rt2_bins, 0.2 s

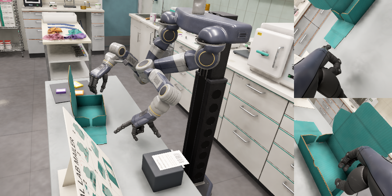R 515 -63 973, 13 7 -99, 88 46 14, 25, tips 15 27 124, 23 67 125, 7 67 125, -10 40 66, -21 39 60. L 392 275 906, -5 3 -100, -91 41 6, 96, tips 11 30 114, 21 -42 64, 4 -154 102, -10 -38 59, -28 -60 109. Base. Camera 692 1060 1519, -33 -83 -46, -94 34 7

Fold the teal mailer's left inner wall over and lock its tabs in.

0 125 134 127 127 132 102 188 128 128 128 128 128 128 128 128 128 128 128 128 128 128 128 128 128 128 128 128 128 0 128 128 128 128 128 128 128 128 128 128 128 128 128 128 128 128 128 128
